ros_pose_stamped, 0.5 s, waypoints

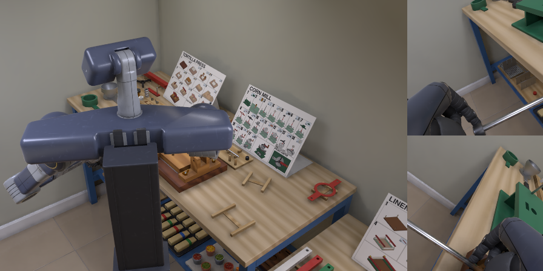R 638 -12 49, -1 2 -100, 88 48 0, 0, tips 15 36 124, 16 57 125, 7 44 73, -10 41 65, -22 39 59. L 538 166 55, 14 -26 -96, -88 -48 0, 4, tips 15 -34 124, 16 -61 126, 7 -45 63, -10 -42 56, -22 -42 51. Base. Camera -960 -53 1172, 83 -13 -54, -14 -99 1
right_pose: {position: {x: 0.6383, y: -0.0119, z: 0.0487}, orientation: {x: -0.508, y: -0.861, z: -0.006, w: 0.009}}
right_gripper: {position: 0.0000}
right_thumb: {thumb_x: 0.0147, thumb_y: 0.0362, thumb_z: 0.1243}
right_index: {index_x: 0.0163, index_y: 0.0570, index_z: 0.1254}
right_middle: {middle_x: 0.0066, middle_y: 0.0436, middle_z: 0.0728}
right_ring: {ring_x: -0.0098, ring_y: 0.0408, ring_z: 0.0651}
right_little: {little_x: -0.0217, little_y: 0.0393, little_z: 0.0588}
left_pose: {position: {x: 0.5380, y: 0.1665, z: 0.0551}, orientation: {x: 0.851, y: -0.505, z: 0.126, w: 0.076}}
left_gripper: {position: 0.0041}
left_thumb: {thumb_x: 0.0150, thumb_y: -0.0335, thumb_z: 0.1245}
left_index: {index_x: 0.0155, index_y: -0.0605, index_z: 0.1256}
left_middle: {middle_x: 0.0069, middle_y: -0.0448, middle_z: 0.0629}
left_ring: {ring_x: -0.0096, ring_y: -0.0420, ring_z: 0.0562}
left_little: {little_x: -0.0218, little_y: -0.0417, little_z: 0.0509}
base: {forward: 0.0000, left: 0.0000, turn_left: 0.000}

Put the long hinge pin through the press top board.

right_pose: {position: {x: 0.6379, y: -0.0116, z: 0.0498}, orientation: {x: -0.508, y: -0.861, z: -0.005, w: 0.008}}
right_gripper: {position: 0.0076}
right_thumb: {thumb_x: 0.0147, thumb_y: 0.0310, thumb_z: 0.1243}
right_index: {index_x: 0.0152, index_y: 0.0626, index_z: 0.1254}
right_middle: {middle_x: 0.0066, middle_y: 0.0436, middle_z: 0.0738}
right_ring: {ring_x: -0.0099, ring_y: 0.0408, ring_z: 0.0643}
right_little: {little_x: -0.0215, little_y: 0.0393, little_z: 0.0588}
left_pose: {position: {x: 0.5384, y: 0.1658, z: 0.0553}, orientation: {x: 0.850, y: -0.505, z: 0.126, w: 0.076}}
left_gripper: {position: 0.0000}
left_thumb: {thumb_x: 0.0158, thumb_y: -0.0462, thumb_z: 0.1207}
left_index: {index_x: 0.0176, index_y: -0.0476, index_z: 0.1215}
left_ring: {ring_x: -0.0101, ring_y: -0.0415, ring_z: 0.0566}
left_little: {little_x: -0.0211, little_y: -0.0409, little_z: 0.0514}
